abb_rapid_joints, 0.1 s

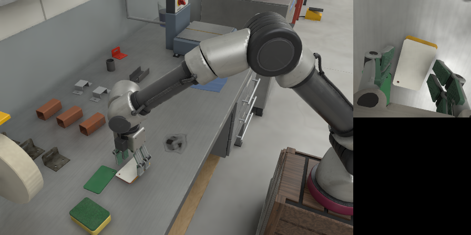R joints 65 41 85 0 54 -57, 463 -691 29, 0 -1 -100, 14 99 -1, 73. Camera 1006 -298 730, -72 -32 -62, -41 91 1
MoveAbsJ [65.4,40.7,85.2,-0.3,53.6,-57.5], vmax, fine, tool0;
g_MoveTo 72.6;

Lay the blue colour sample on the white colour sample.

MoveAbsJ [69.2,39.6,84.4,-0.3,55.6,-65.8], vmax, fine, tool0;
g_MoveTo 77.6;
